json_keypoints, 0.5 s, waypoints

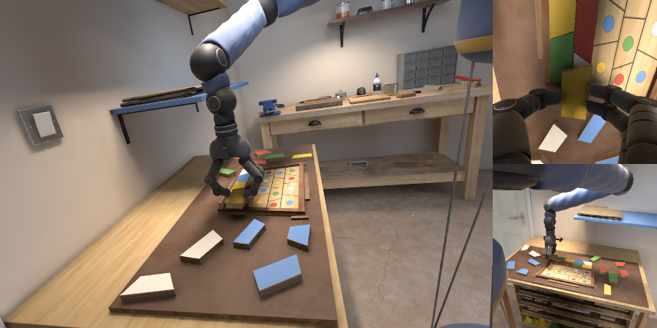R 718 -253 72, 2 0 -100, -96 29 -2, 39, tips 0 -31 159, 15 30 161, -15 30 161. Base. Camera 719 419 388, -6 -94 -32, -98 11 -16
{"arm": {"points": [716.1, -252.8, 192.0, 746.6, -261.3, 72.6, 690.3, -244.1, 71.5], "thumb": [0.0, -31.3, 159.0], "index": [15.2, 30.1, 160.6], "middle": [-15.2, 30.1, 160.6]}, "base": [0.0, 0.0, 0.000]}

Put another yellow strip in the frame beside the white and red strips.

{"arm": {"points": [654.0, -283.1, 186.0, 675.7, -289.5, 66.1, 633.4, -275.8, 65.9], "thumb": [0.0, -24.6, 156.0], "index": [15.2, 25.8, 159.3], "middle": [-15.2, 25.7, 159.3]}, "base": [-0.1, 0.0, -0.001]}
